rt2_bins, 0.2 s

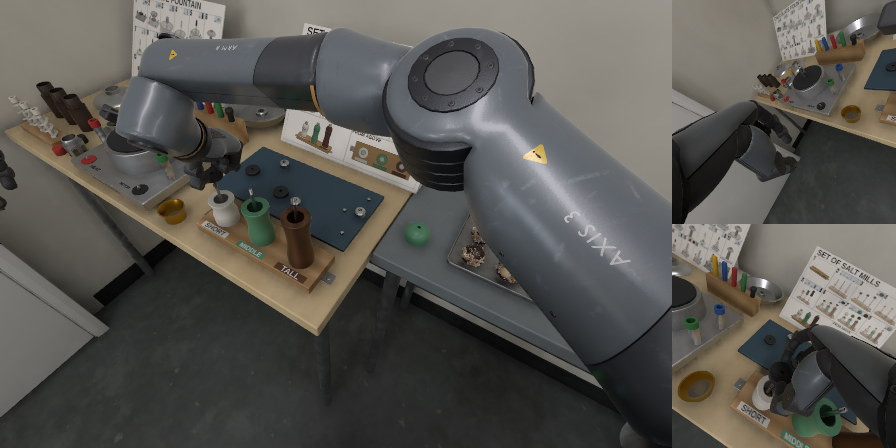R 595 230 1002, 10 23 -97, 90 -44 -2, 18, tips 17 22 108, 26 69 110, 6 44 65, -13 42 58. L 441 452 1105, 1 2 -100, -88 -47 -2, 10, tips 16 -28 123, 25 -65 125, 6 -43 74, -13 -40 67. Base. Head 0 49. Camera 128 0 1393, 66 0 -75, 0 -100 0

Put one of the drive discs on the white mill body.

0 128 128 127 128 128 128 249 128 128 128 128 128 128 128 128 128 128 128 128 128 128 128 128 128 128 228 128 128 128 128 128 128 128 128 128 128 128 128 128 128 128 128 128
